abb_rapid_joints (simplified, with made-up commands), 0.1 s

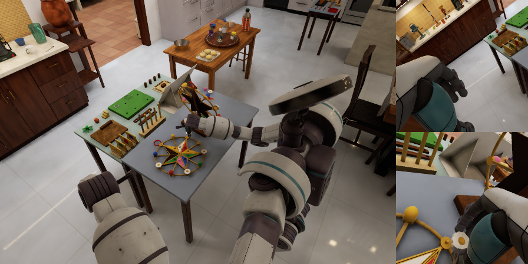R joints 42 20 -35 95 -5 -98 71, 741 -188 875, 3 -3 -100, 72 -69 4, 29, tips 21 32 153, 34 82 155, 9 81 154. L joints 77 108 -47 118 96 -66 15, 464 583 1333, 4 0 -100, -100 0 -4, 50, tips 21 -23 153, 34 -93 155, 9 -93 155. Torso joints 549. Base. Camera -61 690 2085, 44 -54 -71, -79 -62 -2
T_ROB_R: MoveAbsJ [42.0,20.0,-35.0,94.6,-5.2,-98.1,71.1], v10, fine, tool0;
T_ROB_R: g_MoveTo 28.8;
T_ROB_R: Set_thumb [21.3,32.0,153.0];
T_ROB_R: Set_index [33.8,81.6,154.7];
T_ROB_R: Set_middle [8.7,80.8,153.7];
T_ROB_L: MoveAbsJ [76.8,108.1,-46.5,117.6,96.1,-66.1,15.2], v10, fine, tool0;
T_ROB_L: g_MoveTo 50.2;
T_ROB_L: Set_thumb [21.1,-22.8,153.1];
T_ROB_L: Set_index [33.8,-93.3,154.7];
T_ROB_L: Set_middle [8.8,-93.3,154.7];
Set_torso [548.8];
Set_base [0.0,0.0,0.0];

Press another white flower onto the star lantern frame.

T_ROB_R: MoveAbsJ [43.0,18.2,-34.8,89.9,-6.5,-96.4,72.9], v200, fine, tool0;
T_ROB_R: g_MoveTo 14.0;
T_ROB_R: Set_thumb [24.3,60.7,144.1];
T_ROB_R: Set_index [32.1,65.5,149.8];
T_ROB_R: Set_middle [8.2,68.9,148.8];
T_ROB_L: MoveAbsJ [76.9,108.3,-46.6,117.7,96.3,-66.0,15.2], v10, fine, tool0;
T_ROB_L: g_MoveTo 50.6;
T_ROB_L: Set_thumb [21.3,-22.3,153.0];
T_ROB_L: Set_index [33.7,-93.4,154.7];
T_ROB_L: Set_middle [8.8,-93.4,154.7];
Set_base [-0.1,0.0,0.0];
